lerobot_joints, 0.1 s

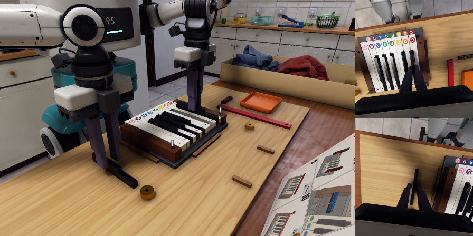R joints 103 54 -99 112 -83 88 -122, 422 -239 855, 0 0 -100, 0 100 0, 22. L joints 108 20 -101 95 106 -83 72, 442 48 882, 0 0 -100, 1 100 0, 10. Torso joints 257. Base. Camera 767 -443 1145, -55 70 -46, 79 62 0
{"right_j1.pos": 102.7, "right_j2.pos": 54.1, "right_j3.pos": -99.4, "right_j4.pos": 112.3, "right_j5.pos": -82.8, "right_j6.pos": 88.2, "right_j7.pos": -122.3, "right_grip.pos": 17, "left_j1.pos": 107.8, "left_j2.pos": 19.9, "left_j3.pos": -101.5, "left_j4.pos": 95.2, "left_j5.pos": 106.4, "left_j6.pos": -83.5, "left_j7.pos": 72.2, "left_grip.pos": 8, "t1.pos": 256.7, "forward.pos": 0.0, "left.pos": 0.0, "turn_left.pos": 0.0}

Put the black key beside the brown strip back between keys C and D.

{"right_j1.pos": 102.2, "right_j2.pos": 54.1, "right_j3.pos": -99.6, "right_j4.pos": 112.3, "right_j5.pos": -83.2, "right_j6.pos": 87.8, "right_j7.pos": -122.3, "right_grip.pos": 17, "left_j1.pos": 107.3, "left_j2.pos": 19.9, "left_j3.pos": -101.7, "left_j4.pos": 95.3, "left_j5.pos": 105.9, "left_j6.pos": -83.0, "left_j7.pos": 72.2, "left_grip.pos": 6, "t1.pos": 256.7, "forward.pos": 0.0, "left.pos": 0.0, "turn_left.pos": 0.0}
